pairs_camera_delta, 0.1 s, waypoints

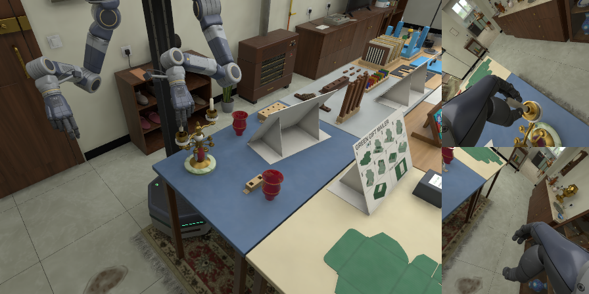R -546 -59 1051, 1 79 62, 56 51 -66, 60, tips 15 9 124, 24 84 125, 6 84 125, -10 40 66, -21 39 59. L -156 -96 1102, 1 78 63, -33 -59 74, 8, tips 15 -35 124, 24 -58 125, 7 -58 125, -10 -43 56, -22 -42 51. Base. Camera 917, 0 -78 -63

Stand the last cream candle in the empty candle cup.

R: position x=+0 y=+0 z=+0 rotation rx=+0.3 ry=+0.0 rz=+0.1 grip=+1 thumb thumb_x=-1 thumb_y=+0 thumb_z=+0 index index_x=+0 index_y=+0 index_z=+0 middle middle_x=+0 middle_y=+1 middle_z=+0 ring ring_x=+0 ring_y=+0 ring_z=+0 little little_x=+1 little_y=+0 little_z=-1 | L: position x=+0 y=+2 z=+3 rotation rx=-1.4 ry=+0.0 rz=-0.1 grip=-8 thumb thumb_x=+1 thumb_y=-12 thumb_z=-4 index index_x=-1 index_y=+6 index_z=-2 middle middle_x=+0 middle_y=+5 middle_z=-2 ring ring_x=+0 ring_y=+1 ring_z=+0 little little_x=+1 little_y=+1 little_z=+1 | base forward=+0 left=+0 turn_left=+0.0
